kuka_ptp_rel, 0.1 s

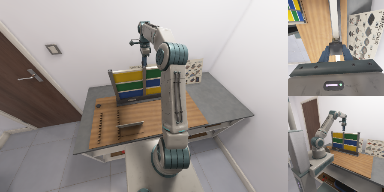R joints 10 38 18 59 -10 85 -85, 669 -2 459, 0 1 -100, 100 1 0, 37. Torso joints 606. Base. Head -11 49. Camera 0 135 854, 64 -13 -76, -20 -98 0

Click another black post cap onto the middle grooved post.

PTP_REL {A1 0.09, A2 -0.04, A3 -0.01, A4 0.56, A5 0.01, A6 -0.53, A7 0.01}
GRIP(27.2)
